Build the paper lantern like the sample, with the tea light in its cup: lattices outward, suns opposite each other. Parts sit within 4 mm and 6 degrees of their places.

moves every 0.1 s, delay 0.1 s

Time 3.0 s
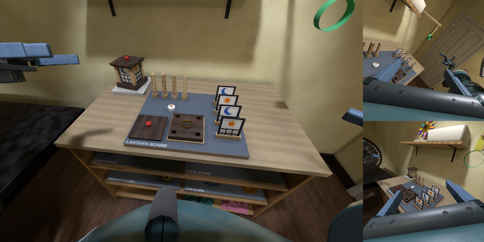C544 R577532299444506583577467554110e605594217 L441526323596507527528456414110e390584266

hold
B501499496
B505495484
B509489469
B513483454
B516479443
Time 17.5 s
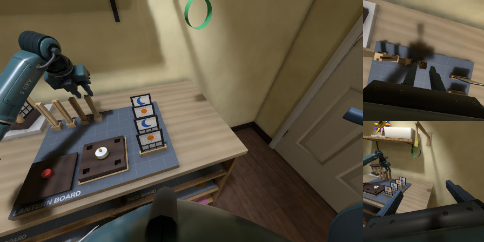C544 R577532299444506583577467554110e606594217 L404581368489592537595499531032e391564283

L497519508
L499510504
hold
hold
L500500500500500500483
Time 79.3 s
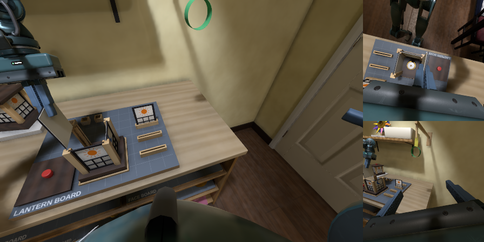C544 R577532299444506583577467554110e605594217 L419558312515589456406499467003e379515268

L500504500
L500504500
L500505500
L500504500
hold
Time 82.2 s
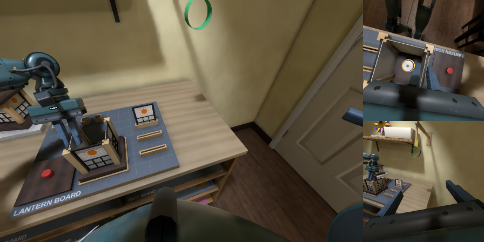C544 R577532299444506583577467554110e605594217 L419586312515589456406499466016e377525270

L500485503
L500469506500498500500
L505462512500492500500
L510465517500487500500
L514479519499484500500
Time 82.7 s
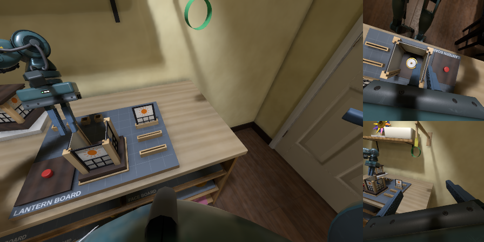C544 R577532299444506583577467554110e605594217 L420574316518589458409499459016e378522270

L516494519499482500500e509494510
L517503519499481501500
L516505519500481501503
L516506519500481500500
L517506519500481500500
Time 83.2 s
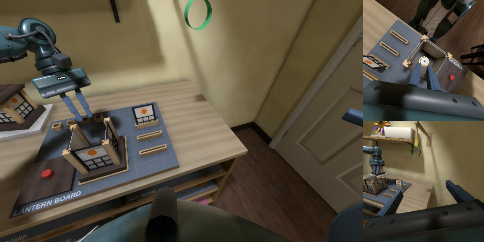C544 R577532299444506583577467554110e605594217 L429572326530589465428497431019e382519275

L517506520500481501500
L516506520500481501500
L516505519500481500500
L516505519500481500500e507497506
L516505520499481500500
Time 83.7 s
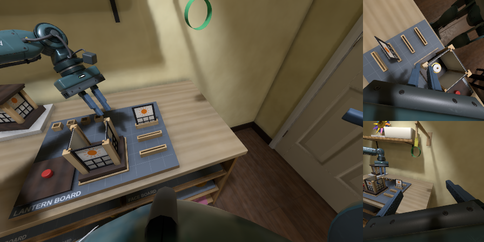C544 R577532299444506583577467554110e605594217 L438575336540589477457496410019e386520280

L515505520499481501500
L515506519500481501500
L515506519500481501503
L516506520500481500500
L515506520500481500500
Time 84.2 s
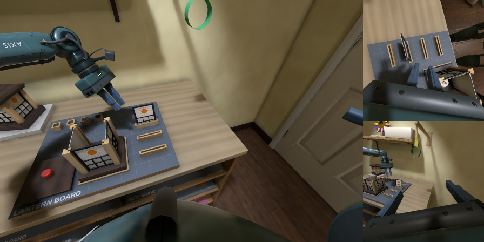C544 R577532299444506583577467554110e606594217 L446578347544589491491495401022e390519283

L514505519500481501500
L514505519500482501500
L514505519500483500500e512495508
L513507516499485500500
L511509511500490500500
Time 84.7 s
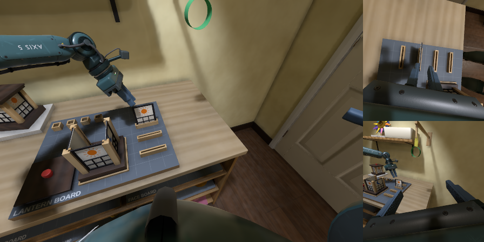C544 R577532299444506583577467554110e605594217 L454581357544590506525494403022e396518288

L509512506500495500500
L505509503500498500500
hold
hold
hold
hold
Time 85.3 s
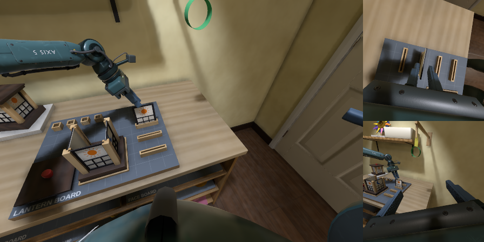C544 R577532299444506583577467554110e605594217 L457585360543590509532494405022e399519290

L505510501500499500497
L510520503500499500495
L511523503
L508517502
L504509501
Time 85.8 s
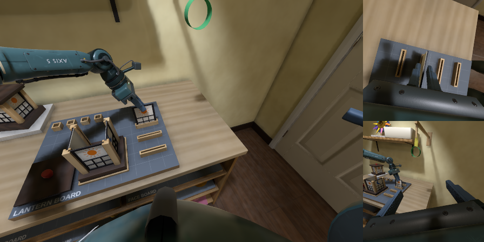C544 R577532299444506583577467554110e605594217 L461592361543590509533494406017e401522292

L501503500
hold
L500500500500500500483
hold
L500500500
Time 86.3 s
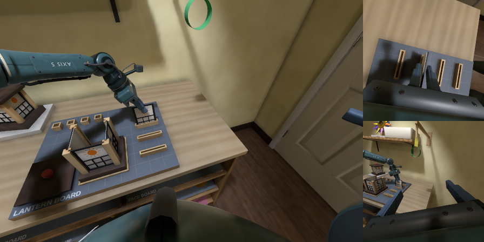C544 R577532299444506583577467554110e605594217 L462594361543590509533494406010e402523293

hold
hold
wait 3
L499485501
L499472502500499500500
L500471502500493500500
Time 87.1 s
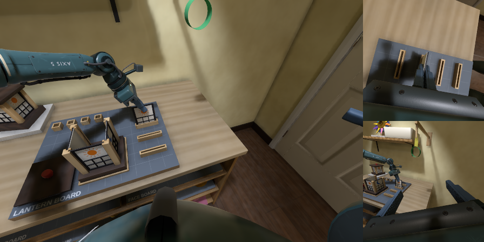C544 R577532299444506583577467554110e605594217 L461592361543590509533494406003e402522293

L500480502500487500500
L499485502500483500500e500479492
L499486502500481500500
L500486502500481501500
L499487501500481501500e501484493
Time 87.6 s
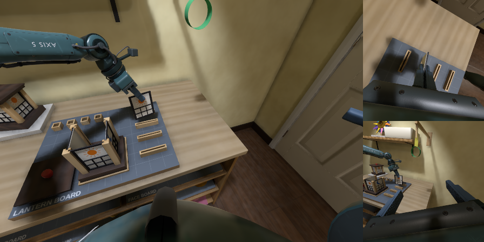C544 R577532299444506583577467554110e605594217 L461580362540590519554494416003e401512289

L499486501500481500500e499487493
L498486502500481500500e499490494
L497487501500481500500e500490494
L496488499500481500500e499491494
L495490497500481500500e499491494
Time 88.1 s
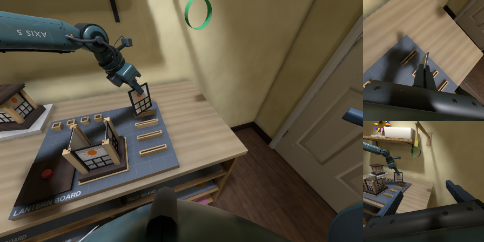C544 R577532299444506583577467554110e605594217 L460573363530590532580495440003e402505286

L493491496500481501500e498492494
L491493495500481501500e498493494
L491493493500481500500e497494493
L490494492500481500500e496495493
L489494492500481500500e498493494
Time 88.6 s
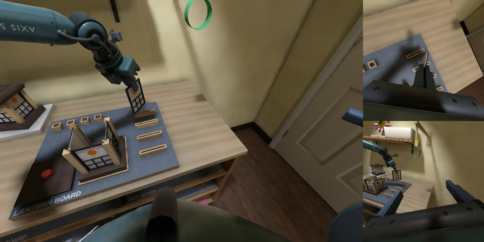C544 R577532299444506583577467554110e605594217 L456568360516590541596496471003e400501282

L489495491499481500500e498495495
L489494491499481501500e499496496
L489494491500481501500
L489494492500481500500
L489494491500480500500e500496497
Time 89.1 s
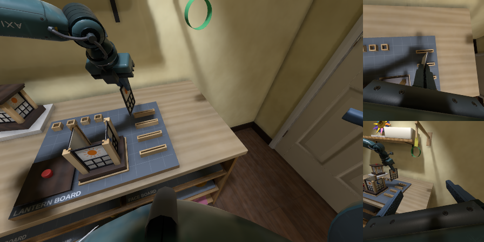C544 R577532299444506583577467554110e605594217 L450565356500590543600497507003e399498279

L489495491500481501500e499499499
L489495490500481501500
L490494490500481500500
L490494490499481500500
L489495490499481500500
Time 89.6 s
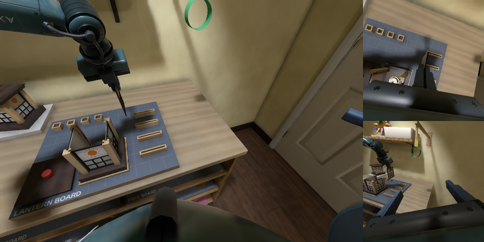C544 R577532299444506583577467554110e605594217 L444562351484590541591497541003e400495277

L489494490500481501500
L490494490500481501500e503497499
L490494490499481500500e500502501
L489495490499481500500
L489495490499481500500
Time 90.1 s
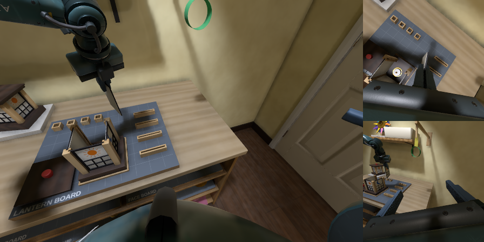C544 R577532299444506583577467554110e605594217 L439558345471590532571498571003e402493277

L490494489500481501500
L491494489500481501500
L490494489499481500500
L490494489499481500500
L490494489499481500500
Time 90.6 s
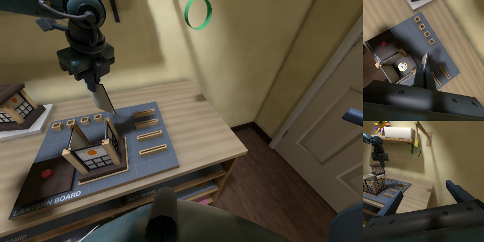C544 R577532299444506583577467554110e605594217 L433555340461590519541499591003e403491276

L491494489500481500500
L491495489500482500500
L491495489499482500500
L491494489499481501500
L492494489499481501500
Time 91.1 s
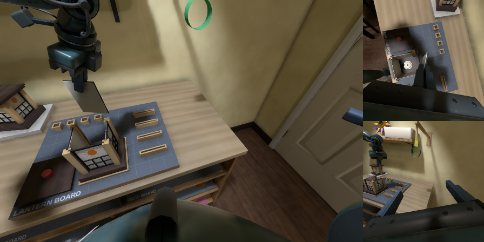C544 R577532299444506583577467554110e605594217 L428552334457590504508499600003e404489275

L492496489500481500500
L493503492500483500500
L496509494499485500500
L499512496499488500500
L499511498500492500500
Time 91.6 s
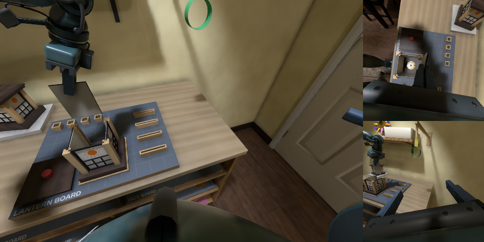C544 R577532299444506583577467554110e605594217 L424552329457590489475500597003e404489275

L500507499e502499501
hold
L500500500500500500500
hold
hold
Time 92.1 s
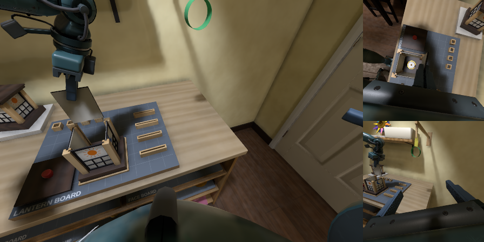C544 R577532299444506583577467554110e605594217 L424556328458590486468500595003e405490276

hold
hold
L500502500
L499504500
L499505500
L500506500
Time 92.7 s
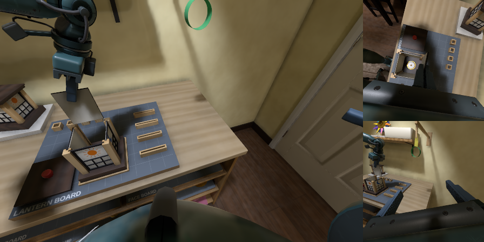C544 R577532299444506583577467554110e605594217 L424557328458590485468500595003e405490276

L500506500
L500505500
L500505500
L500505500
hold
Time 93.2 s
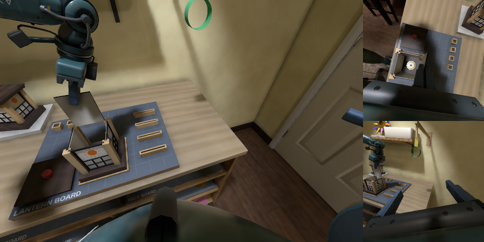C544 R577532299444506583577467554110e605594217 L424560328458590485468500595003e404491277

L500501500
hold
hold
L500512500
L500524500e494513508
L500531500e491519510
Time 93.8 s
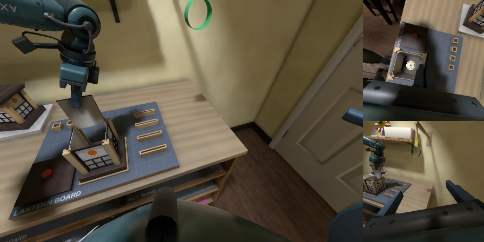C544 R577532299444506583577467554110e605594217 L424564328458590485467500595003e404492278

L500532500e494518510
L500532499e495517509
L501530499e493521510
L501526500e493519508
L500521500
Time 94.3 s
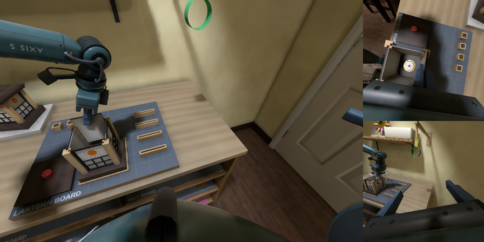C544 R577532299444506583577467554110e605594217 L424580328458590485468500595003e401502283

L500515500
L500511500
L500506500
hold
hold
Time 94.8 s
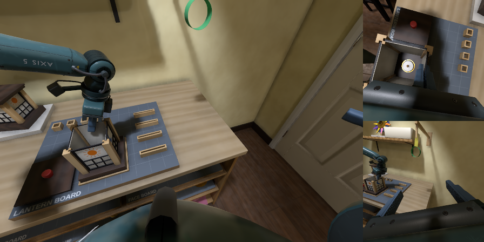C544 R577532299444506583577467554110e605594217 L424586328458590485468500595003e400507285

L500500500500500500513
hold
hold
hold
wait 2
L501485500500501500500
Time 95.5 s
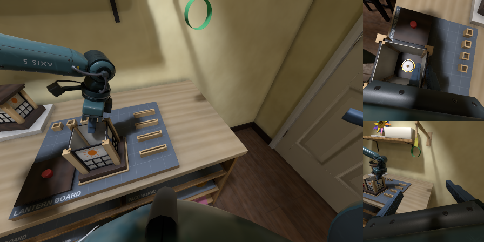C544 R577532299444506583577467554110e605594217 L424586328458590486468500595016e400507285

L501471498500503499504
L496471492500510499500
L488481487500516499503
L483490484500518500500
L482497483500518500503
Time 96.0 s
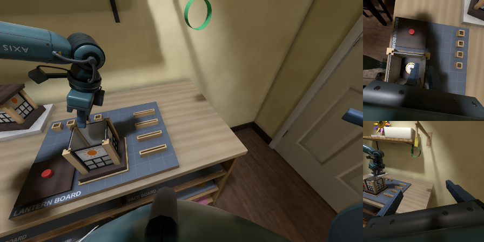C544 R577532299444506583577467554110e605594217 L422576325458590491481500598023e395502279

L482500482500518499500e470512475
L482500483500518499504e467520473
L481500483500518499500
L482500483499518500503
L483500483499519500500e475519468
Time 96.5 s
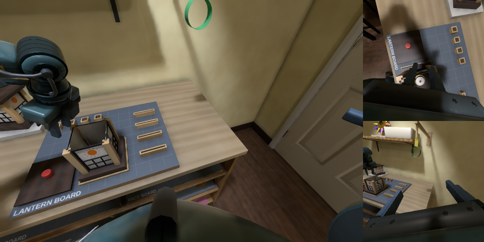C544 R577532299444506583577467554110e605594217 L412575315459591506515500599030e380507264

L483501482500519499503e475527466
L482500482500518499500e478527463
L483500482500518500503
L483500483500518500500
L483501483499518500503
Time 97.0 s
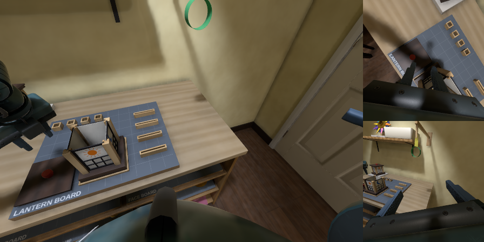C544 R577532299444506583577467554110e605594217 L403575306464591519548500588039e367520244

L484503483499518500500
L487507485500518499500
L489513489500518499500
L491520492499519500500
L494527496499519500500e504523473
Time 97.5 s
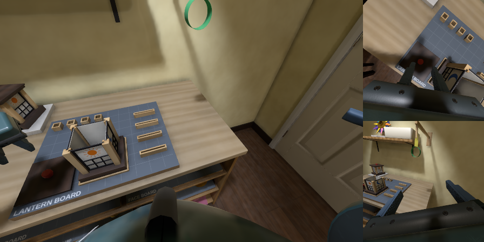C544 R577532299444506583577467554110e605594217 L395578298475592530575499567042e363541224

L497533498499518500503
L499535500500516500500
L500533502500515500500e503502487
L501526502499511500500e500495493
L501517502500507500500e500496497
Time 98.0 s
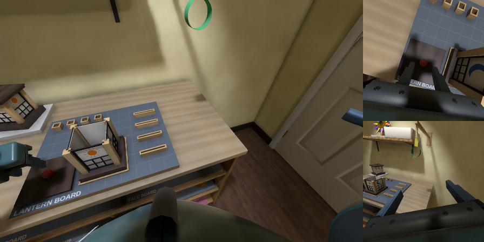C544 R577532299444506583577467554110e605594217 L393595297485593535592500539045e365548212

L500508501500504500500e500498498
L500503500
hold
hold
hold
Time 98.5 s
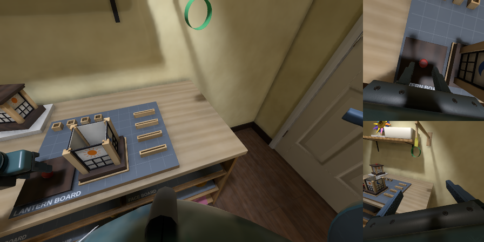C544 R577532299444506583577467554110e605594217 L393600297488593535595500533045e365547212

L498511504500500499497
L497522508500501499494
L497524509
L498518507501500500500e497491510
L499509504
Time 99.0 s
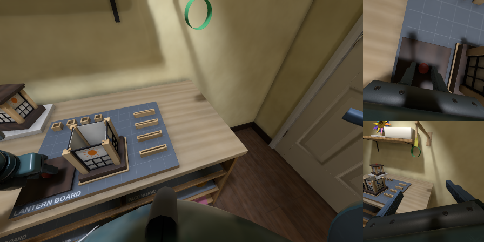C544 R577532299444506583577467554110e605594217 L392608300489593535595499532039e364545215

L500503501
hold
L500500500500500500477
hold
hold
